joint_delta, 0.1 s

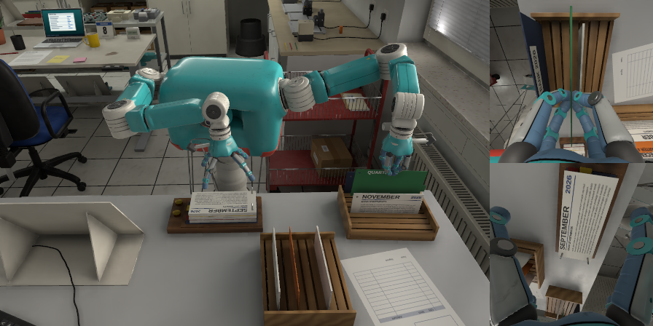R joints 100 14 -62 90 -92 95 122, 381 91 929, 8 11 -99, -90 44 -2, 126, tips 0 -95 108, 94 0 109, 0 95 109, -94 0 109. L joints 84 125 -83 113 -71 84 57, 289 572 928, 1 0 -100, 60 80 1, 1, tips 0 7 123, 8 0 123, 0 -8 122, -7 0 122. Torso joints 322. Base. Camera 1230 325 1583, -80 -17 -57, -19 98 -2

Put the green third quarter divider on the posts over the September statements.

R512509523515478470440500t500500500i501500499m500500500r500500500 L530493562466530593491499t500490494i485500491m500513492r513500492 B500500500
